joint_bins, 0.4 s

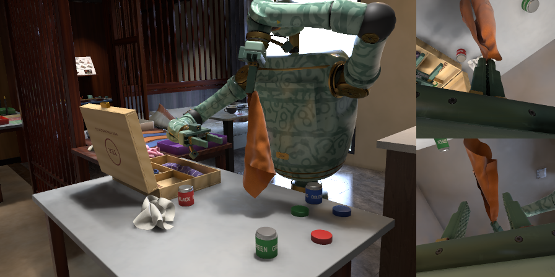R joints 48 46 -53 105 -56 52 -94, 454 -53 182, 0 100 -7, -100 0 1, 53. L joints 134 36 -95 108 -110 112 -20, 465 140 365, 26 0 -96, 78 58 22, 2. Torso joints 289. Base. Camera 1170 835 437, -61 -77 -21, -78 63 -5

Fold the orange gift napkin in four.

126 125 129 125 130 129 124 123 123 128 133 129 123 132 184 10 128 128 128 128
